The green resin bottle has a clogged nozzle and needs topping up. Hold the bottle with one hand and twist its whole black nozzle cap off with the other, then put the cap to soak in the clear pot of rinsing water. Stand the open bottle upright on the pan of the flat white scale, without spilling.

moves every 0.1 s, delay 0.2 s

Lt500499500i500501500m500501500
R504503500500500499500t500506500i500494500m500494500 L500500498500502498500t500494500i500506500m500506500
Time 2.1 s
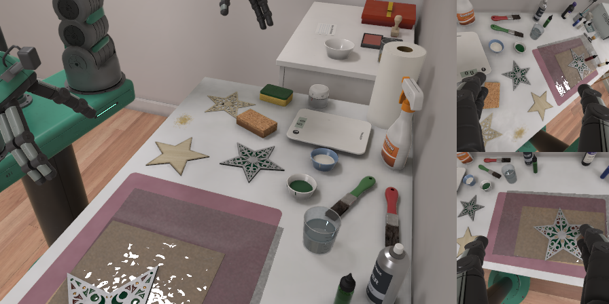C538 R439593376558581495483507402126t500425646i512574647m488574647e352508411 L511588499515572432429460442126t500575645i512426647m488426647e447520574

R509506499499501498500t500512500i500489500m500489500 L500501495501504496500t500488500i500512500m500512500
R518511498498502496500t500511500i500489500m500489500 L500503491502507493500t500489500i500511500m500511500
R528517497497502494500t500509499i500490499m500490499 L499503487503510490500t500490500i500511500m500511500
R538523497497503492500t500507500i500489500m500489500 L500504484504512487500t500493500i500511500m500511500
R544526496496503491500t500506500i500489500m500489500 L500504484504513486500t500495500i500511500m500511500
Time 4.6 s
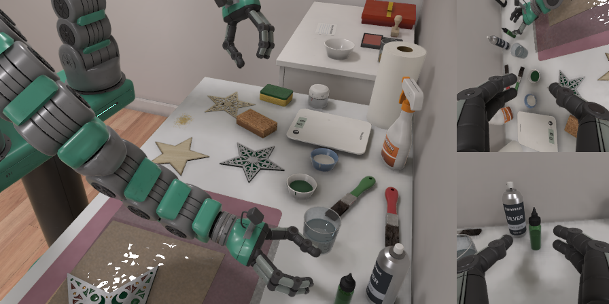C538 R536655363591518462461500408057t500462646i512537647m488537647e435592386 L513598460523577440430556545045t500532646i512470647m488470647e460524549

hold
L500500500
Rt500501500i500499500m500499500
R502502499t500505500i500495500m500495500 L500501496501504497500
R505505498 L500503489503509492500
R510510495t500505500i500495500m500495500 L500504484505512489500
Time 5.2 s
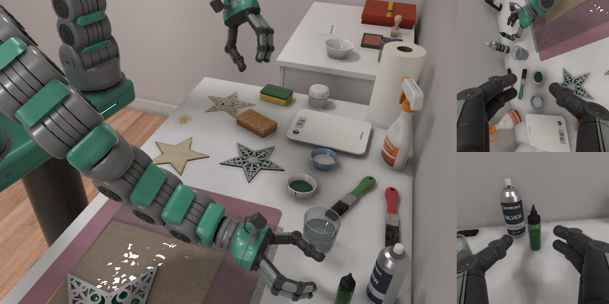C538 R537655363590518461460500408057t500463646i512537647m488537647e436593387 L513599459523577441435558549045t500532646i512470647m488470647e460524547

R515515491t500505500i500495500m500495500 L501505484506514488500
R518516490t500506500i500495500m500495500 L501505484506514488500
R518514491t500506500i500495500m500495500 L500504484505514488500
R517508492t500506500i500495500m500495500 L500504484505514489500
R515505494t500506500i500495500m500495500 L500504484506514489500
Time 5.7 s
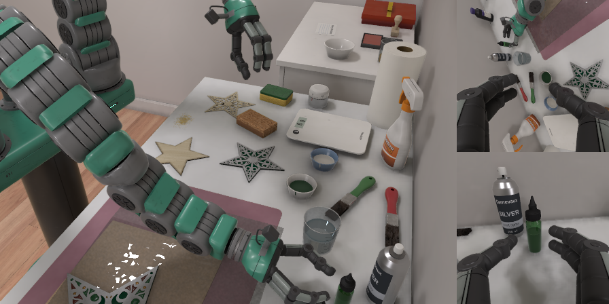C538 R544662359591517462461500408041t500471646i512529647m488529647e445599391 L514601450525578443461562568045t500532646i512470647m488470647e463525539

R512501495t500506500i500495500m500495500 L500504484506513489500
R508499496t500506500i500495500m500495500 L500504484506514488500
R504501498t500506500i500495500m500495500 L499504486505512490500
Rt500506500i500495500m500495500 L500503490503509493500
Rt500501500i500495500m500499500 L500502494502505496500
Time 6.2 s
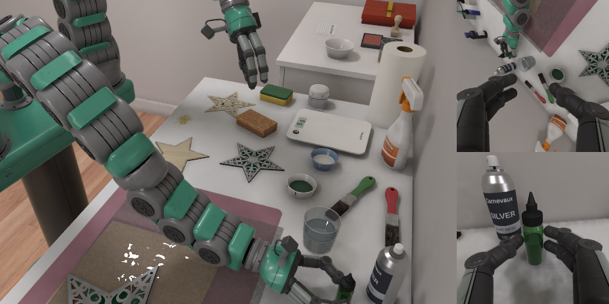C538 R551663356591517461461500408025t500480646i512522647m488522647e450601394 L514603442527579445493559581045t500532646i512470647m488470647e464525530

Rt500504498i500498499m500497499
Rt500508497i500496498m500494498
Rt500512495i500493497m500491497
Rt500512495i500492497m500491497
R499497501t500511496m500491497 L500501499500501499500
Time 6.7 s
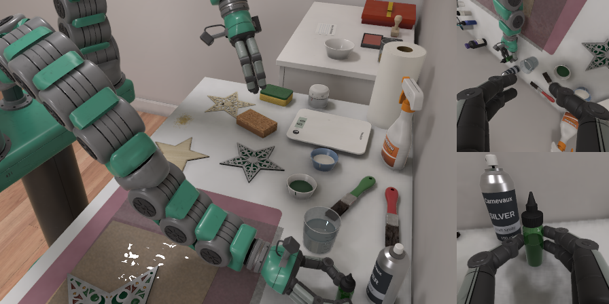C538 R551663356590517461460500408021t500482646i512520646m488521647e450601394 L514604440527579445501557582045t500532646i512470647m488470647e465526529

R498491501 L500502497502503499500
R494483502i500492498 L500504494504506497500
R488475505500499500500 L500507491506509496500
R478474509500498500500 L501509488508512494500
R466480514500497500500 L501509486510514493500
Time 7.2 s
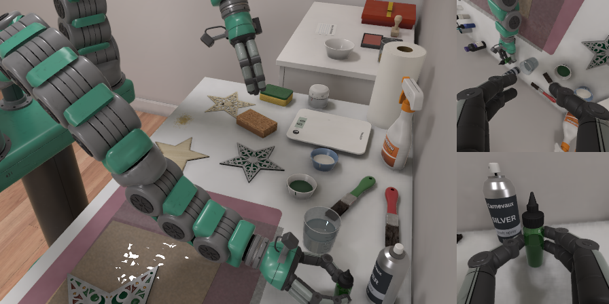C538 R549658357590518461460500408019t500483645i512519646m488520647e446595392 L514605438526580447508553584045t500532646i512470647m488470647e466527525

R460487522500496500500 L501510485510515493500
R460494528500495499500 L500511485510515494500
R465498535500495499500 L501510485510515494500
R470500540500496500500 L501510485510516494500
R476500543500496500500e484501501 L500512486510516495500
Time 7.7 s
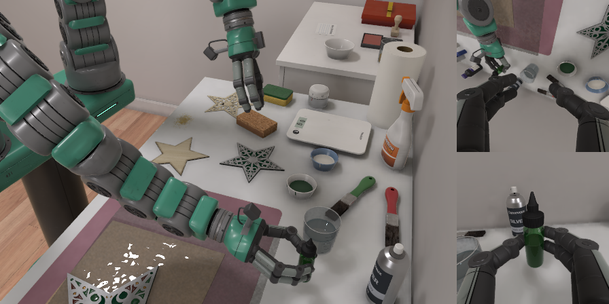C538 R530651368592517466465500406019t500483645i512519646m488520647e427589382 L515610431522587455536536586045t500532646i512470647m488470647e470529513

R480499544499495499500 L502510485509516495500
R483504544500495500500 L500511485509516495500
R485508539500496500500 L501510485509516495500
R489514532 L501511486509517496500
R491519523500498499500 L500512486509517497500
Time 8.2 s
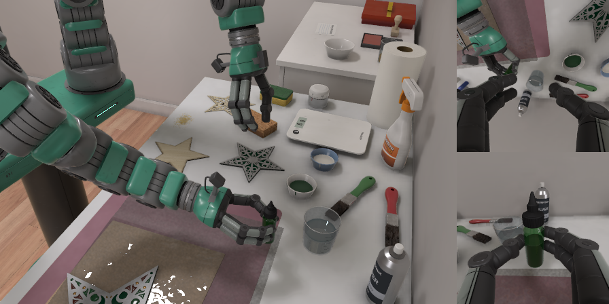C538 R518652391594518473472500404019t500483645i512519646m488520647e423590385 L515616423517592465563517576045t500532646i512470647m488470647e471533497

R494521516 L501510485508517497500
R497520508 L500511485508517497500
R499517503 L501512486508517498500
R500511501 L501511485507518498500
R500505501 L501512486508518498500
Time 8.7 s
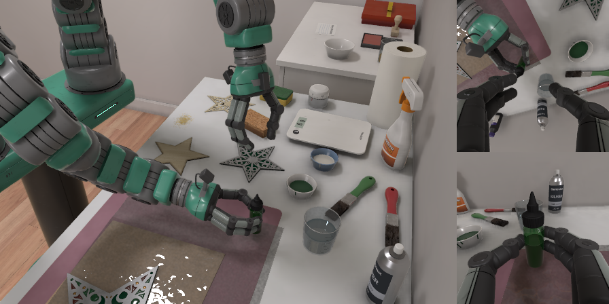C538 R515662400595517475474500403019t500483645i512519646m488520647e426599388 L515623416512596475585503553045t500532646i512470647m488470647e470539480

L501512485507518498500
L501513486507517499500
R500501500 L501512487507517500500
L501513487507518500500
L501512487507518500500e496521467
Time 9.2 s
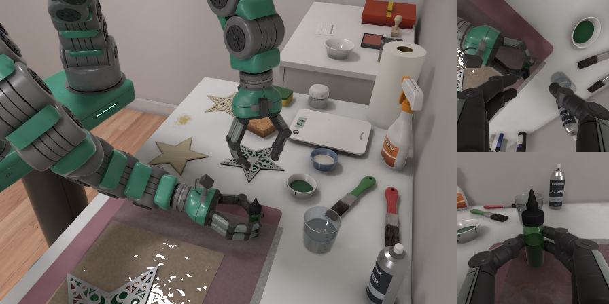C538 R515663401595517475474500403019t500484645i512519646m488520646e427600388 L516629409507599485597496522045t500532646i512470647m488470647e469547462

L500513487507518501500e497523468
L501513489506518501500e501522472
L500513490505516501500
L501510491504513501500
L500507494503509501500e506508489
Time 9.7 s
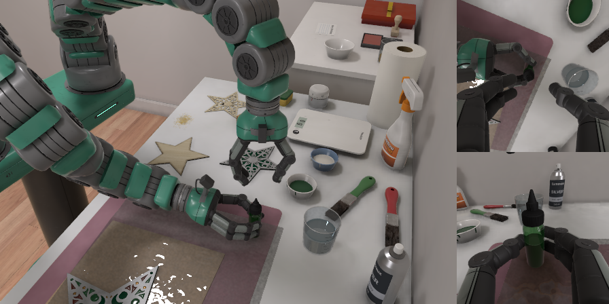C538 R515663401595517475474500403019t500484645i512519646m488520646e427600388 L516636402502600496599498488045t500532646i512470647m488470647e469558446

L500506497502506501500e507502495
L501503498501503501500e505500498
hold
L500500500500501500500
hold
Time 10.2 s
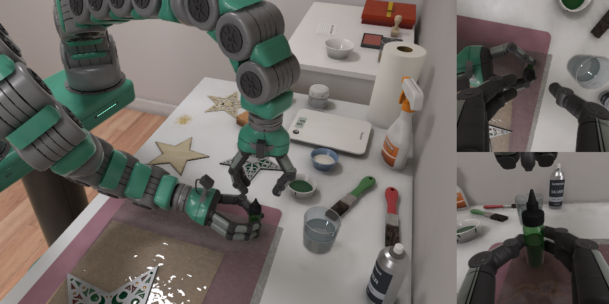C538 R515663401595517475474500403019t500484645i512519646m488520646e427600388 L517639400500600500597500476045t500532646i512470647m488470647e471560443

R500500500
hold
hold
hold
hold
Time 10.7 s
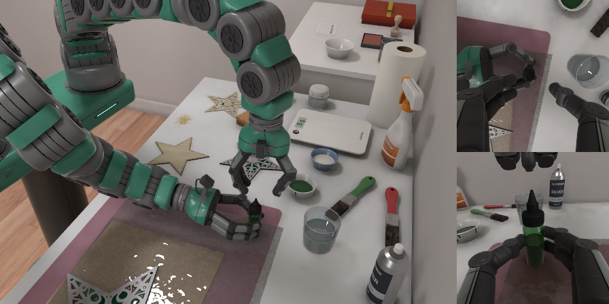C538 R515663401595517475474500403019t500484645i512519646m488520646e427600388 L517639400500600500597500475045t500532646i512470647m488470647e471560443

R500500500
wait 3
Rt500506498i500495498m500494498 L499505500t500496500i500504500m500504500
Rt500501500i500499500m500499500 L498512500t500495500i500505500m500505500
R499500500t500499500i500501500m500501500 L497519500t500495500i500505500m500505500
Rt500499500i500502500m500502500 L497524499t500495500i500505500m500505500
R498499499t500498500i500502500m500502500 L499523499t500497500i500502500m500502500
R498499499i500502500m500502500 L499519500500501500500t500494498i500504499m500504499
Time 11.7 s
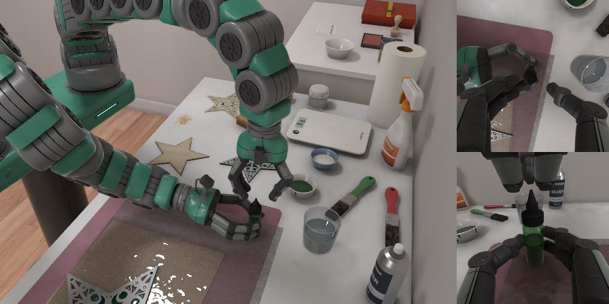C538 R514663401595517475474500403021t500482646i512520647m488521647e427600388 L515645400500600500597500475036t500527646i512474647m488474647e472562443

R498499499 L500513500t500499500i500501500m500501500
Rt500497500m500500499 L500508499t500496499i500504499m500504499
R499499500m500499500 L500504500t500501501i500500501m500500501
R500499500t500497500 Lt500498500i500502500m500502500
Lt500502501i500499501m500499501
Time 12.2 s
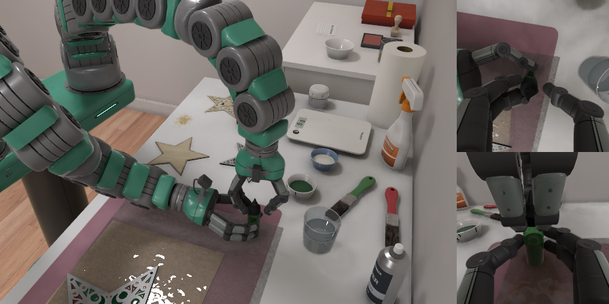C538 R514663400595517475475500403026t500479646i512522647m488523646e426600387 L515653400500600500597500474027t500522645i512478646m488478646e472565442

hold
Rt500503500i500497500m500497500 Lt500498500i500502500m500502500
Rt500506500i500495500m500495500 Lt500495500i500505500m500506500
Ri500495500m500495500 L499499499t500495500i500506500
Rt500501500i500495500m500499500 Lt500495500i500505500m500505500
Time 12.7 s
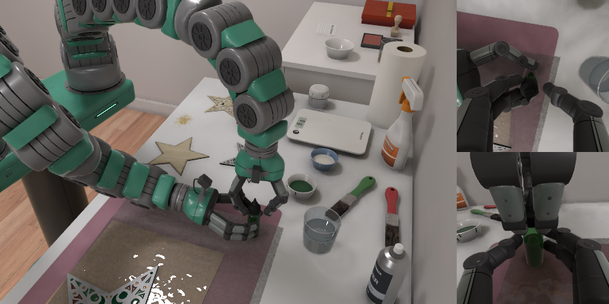C538 R514663400595517475474500403025t500478646i512521647m488521647e426600387 L515653400500600500597500474026t500522645i512479647m488479647e472565442

Rt500506498i500496499m500496499 Lt500495500i500506500m500506500
Rt500515494i500489496m500489496 Lt500500499i500501500m500503500
R500501500t500524489i500483493m500482493 Lt500491496i500508497m500507497
Rt500524488i500481492m500481492 Lt500482492i500515494m500513494
R499502500t500524488i500481492m500480492 Lt500479491i500517493m500516493
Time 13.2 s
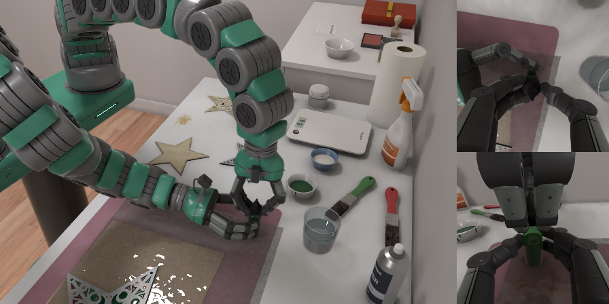C538 R514663400595517475474500403019t500482645i512518647m488519647e426600387 L515652400500600500597500474018t500519646i512483648m488484648e472565442

Rt500523489 L500500500t500484493i500514494m500512495
Lt500482492i500516493m500514494
L501499500500497500500t500480490i500518492m500516493
L501499500500494500500t500478489i500520492m500517493
L500500500500492499500
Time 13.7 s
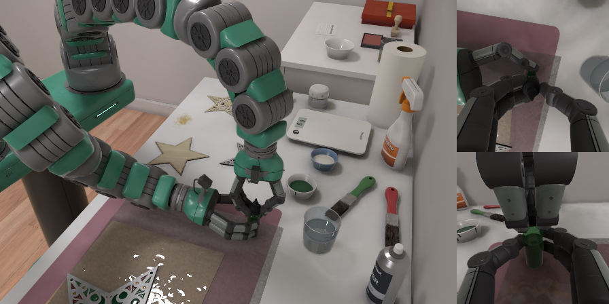C538 R514663400595517475474500403018t500483645i512517646m488518646e426600387 L515653400500600500597500475014t500516645i512484647m488485646e472565442

L500500500500491499500
L500499500500489500500e496504499
L501499501500487500500
L501500501500485500500
L501499500500483500500
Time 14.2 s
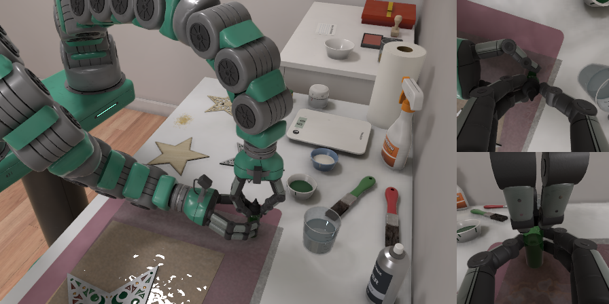C538 R514663400595517475475500403017t500483645i512517646m488518646e426600387 L515653400500600500600500491014t500516645i512484647m488485646e471566442

L501499500500481499500
L501499501500479499500
L501499501500475500500e493508497
L501499500500472500500i500517492m500520491e491512495
L500499501500468499500e490514494
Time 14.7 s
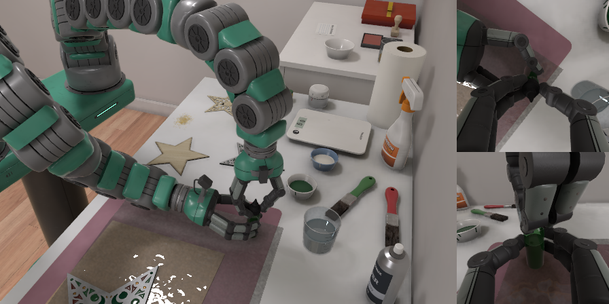C538 R514663400595517475475500403017t500484644i512518646m488519647e426600387 L515653400500600500597500525014t500515645i512486646m488483647e469569441

Rt500521491i500480491m500479491 L500499500500464499500e490514494
R498501501 L502500501500465499500e496507497
Ri500482493m500487495 L503500502501470499500e499502499
L503500501500482499500
hold
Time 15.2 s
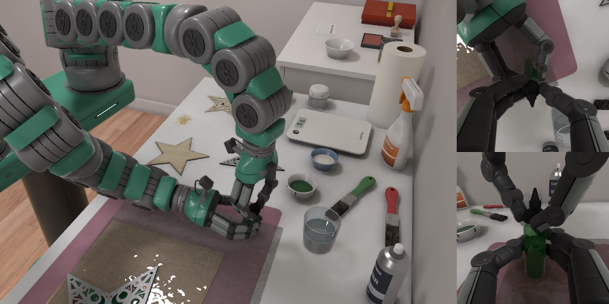C538 R514664400595517475475500403002t500491642i512511644m488508643e427600388 L514652400499600500567501574014t500515645i512484645m488483647e466573439

Rt500516493i500484493m500491497
Li500517495m500521491
Rt500512495i500488495m500494498
R497499501t500504498i500496498m500498499
Rt500499499i500500499m500500499
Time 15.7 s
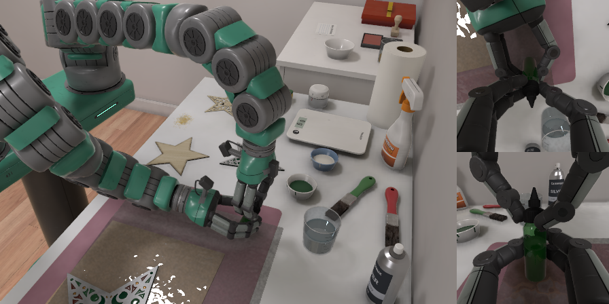C538 R514664400595517475474500403000t500492643i512510645m488507644e427600388 L514652400498600500559501581014t500515645i512485645m488483647e466573439

R497498501t500499499i500501499m500501499 L503499501
Rt500499499i500501499m500502499 Lm500522490
Rt500500499i500502500m500502500 L503499500
R498499501t500496499i500505500m500506500
Rt500489500i500512500m500514501
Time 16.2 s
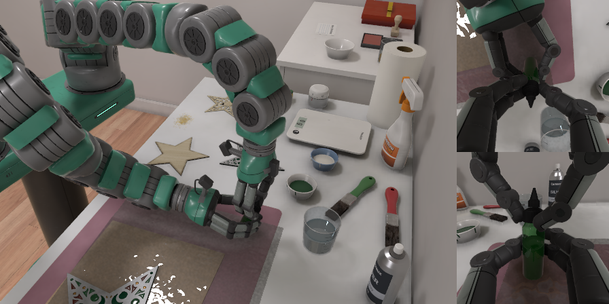C538 R514663400595517475474500403009t500486644i512514645m488510644e426600388 L514652400499600500559501581014t500515645i512485645m488483647e466573439

Rt500487500i500513500m500516501 L501500500500500499500
Rt500488501i500510501m500515502 Lt500482492i500513496m500521491
Rt500495501i500503501m500506501 L500499500t500483492i500512496m500520491
Rt500500501m500500501
Rm500497500 Lt500482492i500513495
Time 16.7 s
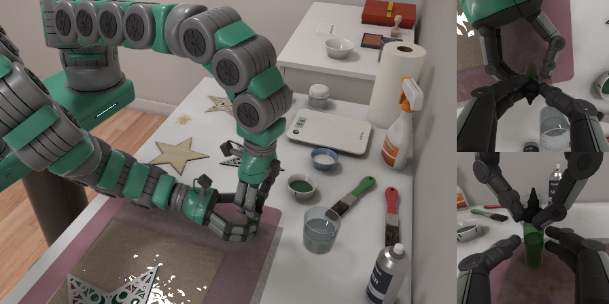C538 R514663400595517475474500403040t500471645i512527646m488529646e426600388 L515652400500600500559500581014t500515644i512486646m488483647e466573439

Ri500499500
Rt500502500i500497500m500498500
R499499500t500504500i500495500m500495500 Lt500484493i500512496m500519492
R498498500t500504500i500495500 Lt500485493i500511496m500518492
R498498499t500504500i500495500m500496500 Lt500485494i500510496
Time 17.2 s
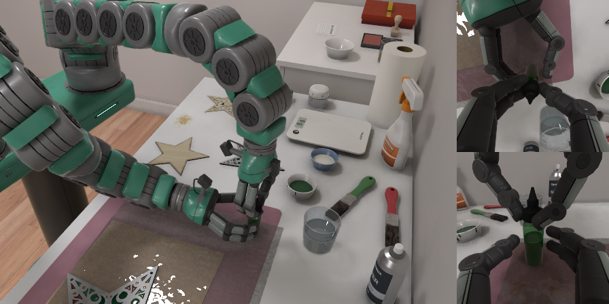C538 R514663400595517475474500403035t500473645i512525647m488526646e426600387 L515652400500600500559500581014t500515645i512486646m488483647e466573439

R498499499t500504500i500495500m500495500 Lt500486494m500517492
Rt500504500i500495500 Li500509497m500517493
Rt500504500i500495500m500496500 Lt500486494m500516493
Rt500499500i500500499m500495500 Li500508497
Rt500502499i500497499m500499499 Lt500487495m500515494
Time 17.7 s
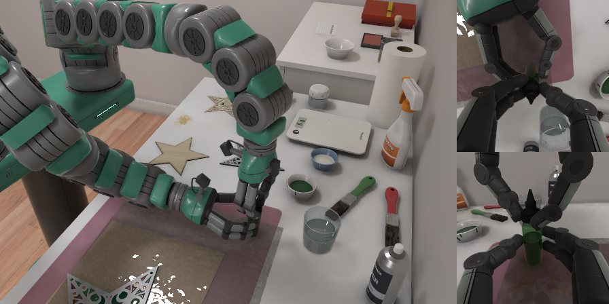C538 R513662400595517475474500403024t500479645i512519647m488520646e425599387 L515652400500600500559500581014t500516645i512486646m488484646e466573439

Rt500508497i500493497m500495498
Rt500515495i500489497m500492497
R501500500t500515495i500488496m500489497 L500501499
R501501499t500514495i500488496 L500502500
R501502499i500487496m500489496 L500502500
